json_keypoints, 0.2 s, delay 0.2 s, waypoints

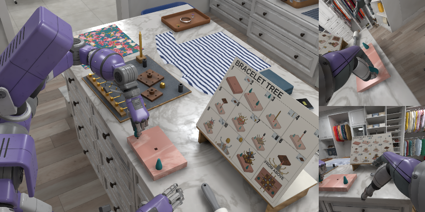R 474 -220 1041, 20 74 -64, 91 11 41, 96, tips 15 -12 123, 21 106 124, 4 106 125, -13 107 122. L 445 141 969, 0 1 -100, -35 94 1, 7, tips 15 -31 124, 15 -62 125, 7 -44 63, -10 -42 56. Base. Camera 388 -826 1904, 11 76 -64, 99 -15 0
{"right": {"points": [450.4, -309.4, 1117.9, 421.3, -226.5, 1017.7, 526.4, -213.6, 1064.9], "thumb": [15.0, -12.1, 123.1], "index": [21.1, 105.7, 124.2], "middle": [4.0, 106.4, 125.3], "ring": [-12.5, 106.7, 121.6]}, "left": {"points": [444.7, 139.8, 1089.2, 440.1, 153.3, 969.3, 449.7, 127.9, 969.1], "thumb": [15.1, -30.7, 124.2], "index": [15.4, -61.5, 125.4], "middle": [6.8, -44.1, 63.4], "ring": [-10.0, -42.3, 55.9]}, "base": [0.0, 0.0, 0.000]}

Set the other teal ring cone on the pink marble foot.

{"right": {"points": [450.3, -309.5, 1118.5, 421.0, -227.2, 1017.9, 526.2, -213.9, 1065.0], "thumb": [14.9, -12.0, 123.1], "index": [21.1, 105.6, 124.3], "middle": [3.9, 106.3, 125.3], "ring": [-12.6, 106.7, 121.6]}, "left": {"points": [445.4, 139.2, 1085.0, 442.2, 149.1, 965.0, 449.3, 130.4, 965.0], "thumb": [16.2, -44.0, 120.3], "index": [17.0, -48.8, 120.7], "middle": [6.8, -44.1, 63.3], "ring": [-10.0, -41.6, 56.3]}, "base": [-0.1, 0.2, 0.000]}
